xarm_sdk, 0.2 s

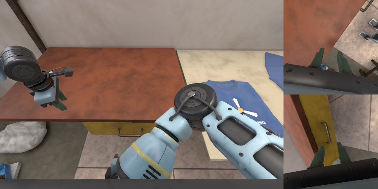R 298 60 827, 71 -2 -70, -70 0 -71, 36. L 472 316 937, 13 1 -99, -94 -33 -12, 37. Base. Head 0 50. Camera 175 0 1343, 64 0 -77, 0 -100 0
right.set_servo_cartesian([297.7, 59.6, 827.4, -134.7, -0.8, -90.8])
right.set_gripper_position(276)
left.set_servo_cartesian([472.0, 315.6, 936.9, -173.0, -1.8, -71.1])
left.set_gripper_position(290)
base.move(0.0, 0.0, 0.0)
head.move(0.0, 50.0)

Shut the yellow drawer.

finish()
